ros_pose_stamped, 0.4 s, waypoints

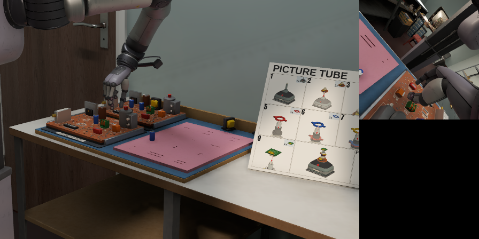R 383 -189 113, -2 1 -100, -94 34 3, 14, tips 12 21 105, 13 58 105, 5 37 62, -9 34 55. Base. Camera -1087 -854 550, 91 29 -28, 31 -95 3
pose: {position: {x: 0.3832, y: -0.1894, z: 0.1133}, orientation: {x: 0.576, y: -0.818, z: -0.013, w: 0.006}}
gripper: {position: 0.0135}
thumb: {thumb_x: 0.0125, thumb_y: 0.0211, thumb_z: 0.1048}
index: {index_x: 0.0126, index_y: 0.0579, index_z: 0.1051}
middle: {middle_x: 0.0055, middle_y: 0.0365, middle_z: 0.0621}
ring: {ring_x: -0.0088, ring_y: 0.0336, ring_z: 0.0553}
base: {forward: 0.0000, left: 0.0000, turn_left: 0.000}

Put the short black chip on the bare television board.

pose: {position: {x: 0.3823, y: -0.1908, z: 0.1134}, orientation: {x: 0.576, y: -0.818, z: -0.013, w: 0.005}}
gripper: {position: 0.0139}
thumb: {thumb_x: 0.0127, thumb_y: 0.0209, thumb_z: 0.1046}
index: {index_x: 0.0124, index_y: 0.0580, index_z: 0.1048}
middle: {middle_x: 0.0053, middle_y: 0.0368, middle_z: 0.0615}
ring: {ring_x: -0.0088, ring_y: 0.0336, ring_z: 0.0554}
base: {forward: -0.0234, left: -0.0483, turn_left: -0.002}
